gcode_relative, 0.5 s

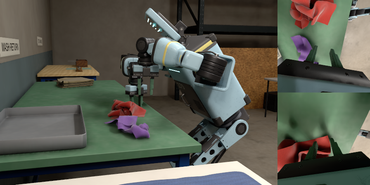R 433 104 17, 0 0 -100, -93 -38 0, 41. L 442 320 136, 1 -1 -100, -98 19 -1, 42. Base. Camera 760 1489 339, -24 -96 -17, -97 24 1

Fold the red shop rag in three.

T1 G91 G1 X1.2 Y0.8 Z-6.1 A0.0 B0.0 C0.0 S36.4
